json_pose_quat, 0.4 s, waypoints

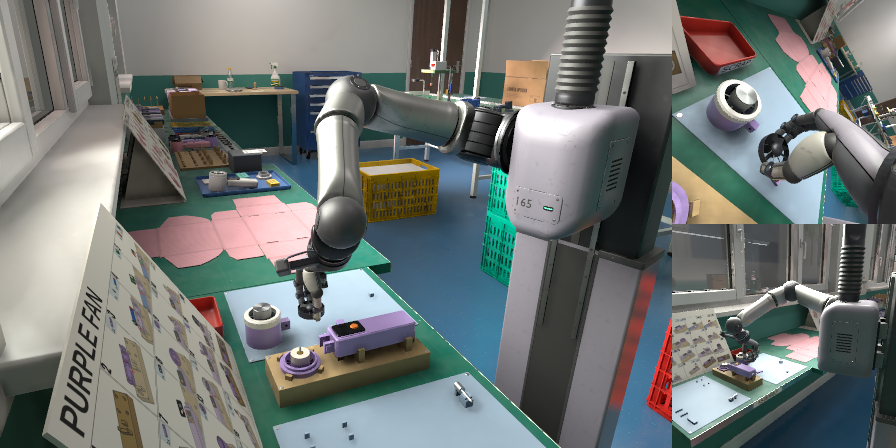R 483 -171 56, 0 1 -100, -29 -96 -1, 37, tips 12 12 105, 20 62 105, 5 62 105, -8 35 48. Base. Camera 879 379 448, -59 -73 -35, -78 63 1
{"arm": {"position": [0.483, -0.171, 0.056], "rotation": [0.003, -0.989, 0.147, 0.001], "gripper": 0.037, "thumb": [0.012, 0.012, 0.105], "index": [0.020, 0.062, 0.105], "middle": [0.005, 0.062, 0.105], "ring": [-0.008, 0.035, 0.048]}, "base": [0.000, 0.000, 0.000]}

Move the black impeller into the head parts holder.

{"arm": {"position": [0.480, -0.174, 0.013], "rotation": [0.006, -0.989, 0.148, 0.001], "gripper": 0.022, "thumb": [0.013, 0.027, 0.103], "index": [0.019, 0.055, 0.104], "middle": [0.005, 0.056, 0.104], "ring": [-0.009, 0.035, 0.047]}, "base": [0.000, 0.000, 0.001]}
